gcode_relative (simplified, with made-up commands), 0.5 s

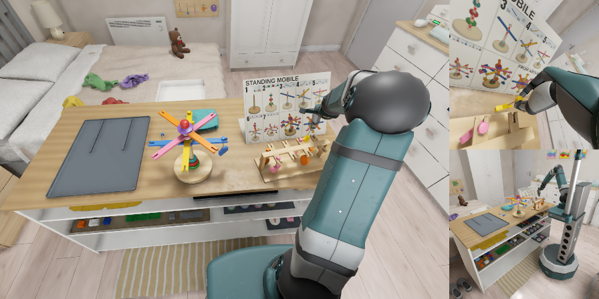R 608 -270 932, 2 -1 -100, 88 -47 2, 3, tips 15 35 125, 16 61 125, 7 44 69. Base. Head -6 50. Camera 17 165 1525, 64 -6 -77, -10 -100 0

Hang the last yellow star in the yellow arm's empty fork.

G91 G1 X7.2 Y21.3 Z103.4 A0.0 B0.1 C2.2 S0.0
